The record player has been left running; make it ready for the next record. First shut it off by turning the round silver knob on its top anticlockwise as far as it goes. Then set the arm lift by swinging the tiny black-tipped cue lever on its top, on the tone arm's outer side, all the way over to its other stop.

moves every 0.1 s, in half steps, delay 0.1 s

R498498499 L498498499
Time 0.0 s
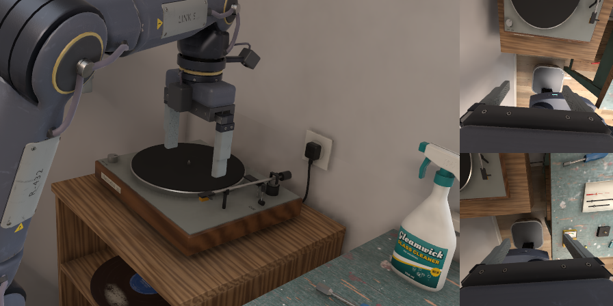C523 R494583433500600500566500425110e461525362 L428578501500600500566500425110e356525470

L499504504500502500460
L503516520500506500460
L505534542500510500460
R498500499 L511550564500516500460
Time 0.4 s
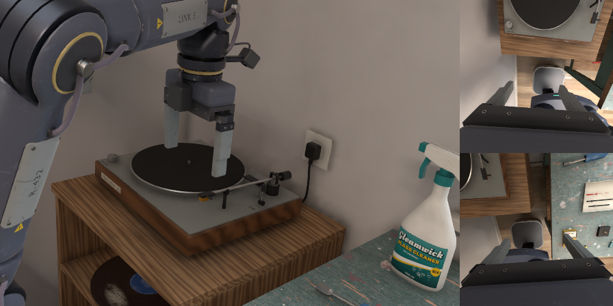C523 R494583433500600500566500425110e461525362 L428580504500600500564500423087e357525471

L513562578500520500468
L514568584501520498500
L512568583501520498500
L513570581501522498500
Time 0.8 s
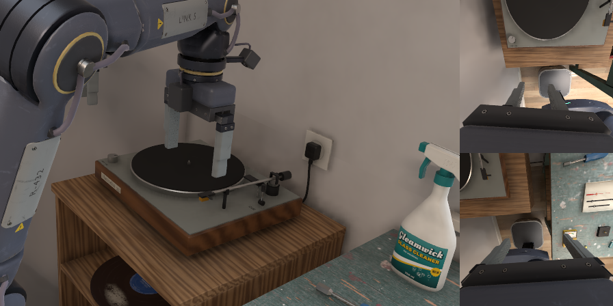C523 R494583433500600500566500425110e461525362 L431593521500600500553500415048e365526477

L513570578501522498500
L513574578503520500500
L511574577503520500500
L512576573500522500500
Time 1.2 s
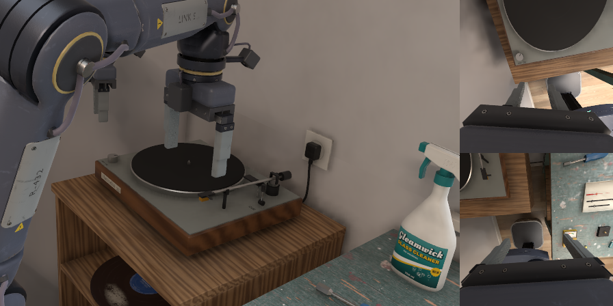C523 R494583433500600500566500425110e461525362 L434609537500600500539500408048e375531486

L510576566500520500500
L509578557501518498500
L506574545503516500500
L503560525503514500500
